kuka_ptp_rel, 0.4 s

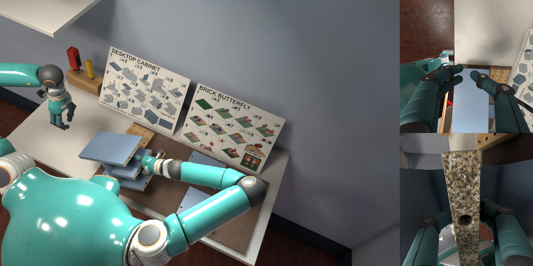R joints 100 63 -106 129 25 2 -126, 337 35 167, 0 89 -46, -1 -46 -89, 9, tips 0 -12 143, 12 15 145, -12 15 146. L joints 148 96 -112 132 -60 87 59, 306 271 308, 1 1 -100, 100 1 1, 12, tips 0 16 145, 12 -14 147, -12 -14 146. Torso joints 469. Base. Camera -193 -351 1284, 58 14 -80, 41 -90 13

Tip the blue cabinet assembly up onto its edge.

R: PTP_REL {A1 32.41, A2 -15.48, A3 -17.56, A4 -2.91, A5 10.24, A6 1.57, A7 13.66}
R: GRIP(0.0)
L: PTP_REL {A1 0.05, A2 -0.14, A3 0.04, A4 0.06, A5 0.07, A6 -0.04, A7 0.17}
L: GRIP(12.1)
